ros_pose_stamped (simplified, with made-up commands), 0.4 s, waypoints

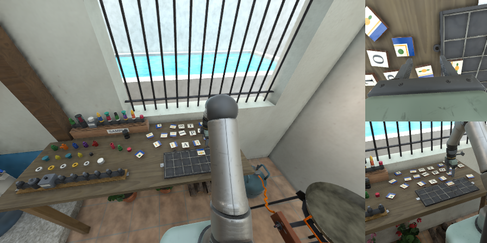R 592 -111 46, 0 1 -100, -100 4 0, 66. Camera 17 138 703, 77 -11 -63, -14 -99 0
pose: {position: {x: 0.5920, y: -0.1105, z: 0.0460}, orientation: {x: -0.691, y: 0.723, z: 0.003, w: 0.001}}
gripper: {position: 0.0661}

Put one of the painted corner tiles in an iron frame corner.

pose: {position: {x: 0.6435, y: -0.1436, z: 0.0296}, orientation: {x: -0.680, y: 0.734, z: -0.001, w: -0.001}}
